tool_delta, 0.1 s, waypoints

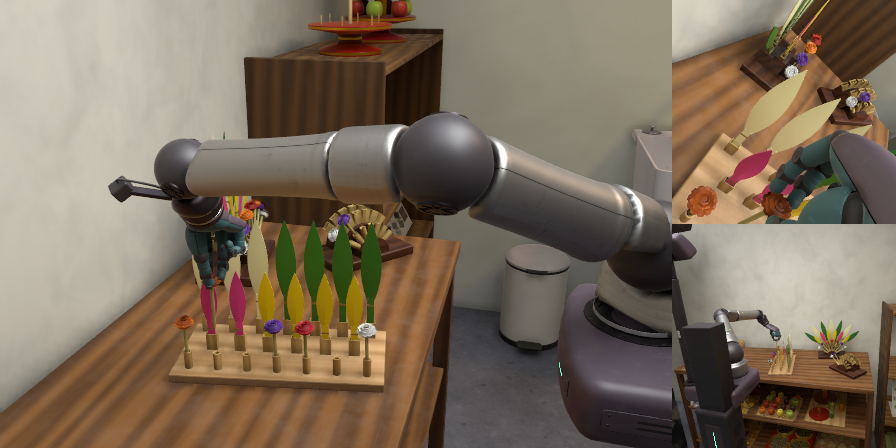R -198 436 921, 0 100 0, 9 0 100, 15, tips 14 38 125, 23 69 126, 2 66 126, -10 40 66, -21 39 60. Base. Camera 619, 0 35 94, 100 1 0

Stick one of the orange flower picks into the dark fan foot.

R493518407500499499485t501518493i499492498m501492497l500500500 B500500500
